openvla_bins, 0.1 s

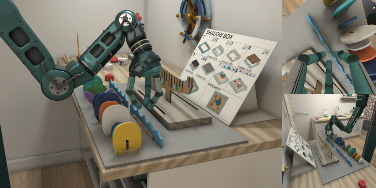R 13 28 903, 0 95 31, -75 -20 63, 21, tips 0 -19 153, 16 9 153, -16 9 152. Base. Camera 406, 0 -95 -32

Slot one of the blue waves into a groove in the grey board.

128 129 130 128 128 128 36 128 128 128 128 128 128 128 128 128 128 128 128
